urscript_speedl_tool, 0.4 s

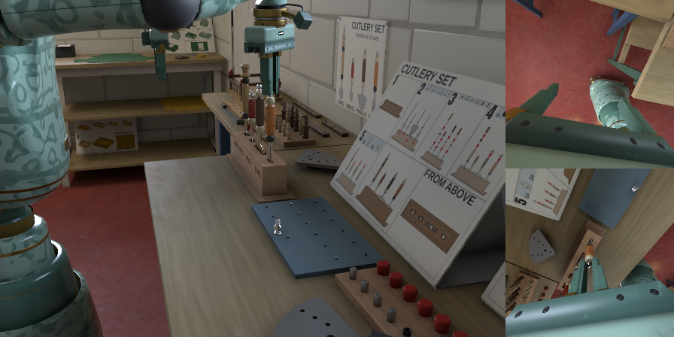R 33 181 1001, 0 100 1, -56 1 -83, 11. L -260 213 1431, 0 100 0, 24 0 -97, 110. Base. Camera 402, 0 33 94, 100 1 0

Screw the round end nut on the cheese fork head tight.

speedl(in_tool([-0.002, -0.001, 0.001, 0.00, 0.01, 2.07]), a=5) # right
rq_move(255) # right
speedl(in_tool([0.000, 0.000, 0.000, 0.00, 0.00, 0.00]), a=5) # left
rq_move(0) # left
set_base([0.000, 0.000, 0.000])
